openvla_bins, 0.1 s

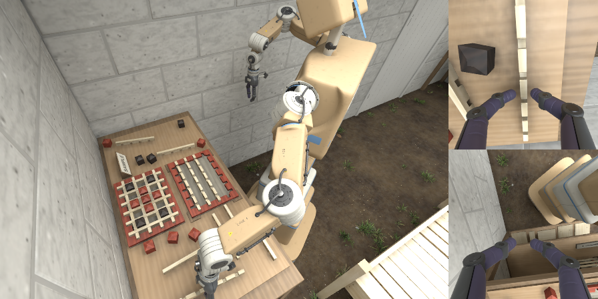R 148 -293 1292, -1 68 73, 28 70 -65, 20, tips 0 -19 146, 0 18 147. L -66 458 758, -14 72 68, 40 67 -63, 21, tips 0 19 146, 0 -19 147. Base. Camera 1718, 1 -69 -73

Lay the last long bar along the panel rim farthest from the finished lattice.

128 128 128 128 128 128 42 128 128 128 128 128 128 128 130 130 128 128 128 42 128 128 128 128 128 128 128 128 128
